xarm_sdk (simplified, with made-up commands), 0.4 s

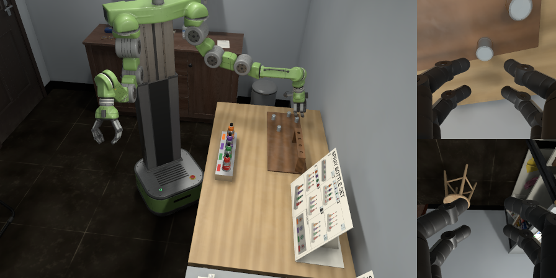R 522 -468 289, 43 -26 -87, 52 85 0, 40, tips 18 -28 146, 18 28 147, -18 28 146, -18 -28 146. L 549 647 75, 19 16 -97, -63 78 0, 38, tips 18 27 146, 18 -27 146, -18 -27 146, -18 27 147. Base. Camera 1704 -651 1254, -66 38 -65, 49 87 2
right.set_servo_cartesian([521.7, -468.4, 288.9, 179.8, 30.0, 148.5])
right.set_gripper_position(270)
right.move_thumb(18.4, -28.0, 146.5)
right.move_index(18.4, 28.1, 146.6)
right.move_middle(-18.4, 28.5, 146.3)
right.move_ring(-18.4, -28.1, 146.3)
left.set_servo_cartesian([549.5, 647.1, 75.3, 179.8, 14.4, -141.3])
left.set_gripper_position(254)
left.move_thumb(18.5, 26.8, 146.3)
left.move_index(18.4, -26.8, 146.4)
left.move_middle(-18.4, -26.6, 146.4)
left.move_ring(-18.4, 26.7, 146.6)
base.move(0.0, 0.0, 0.0)

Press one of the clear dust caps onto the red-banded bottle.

right.set_servo_cartesian([521.8, -468.6, 288.8, 179.8, 29.9, 148.4])
right.set_gripper_position(273)
right.move_middle(-18.4, 28.3, 146.3)
right.move_ring(-18.4, -27.9, 146.3)
left.set_servo_cartesian([550.7, 646.7, 67.9, 179.8, 14.4, -141.3])
left.set_gripper_position(251)
left.move_thumb(18.5, 26.1, 146.3)
left.move_index(18.4, -26.9, 146.3)
left.move_middle(-18.4, -26.1, 146.0)
left.move_ring(-18.4, 26.1, 146.2)
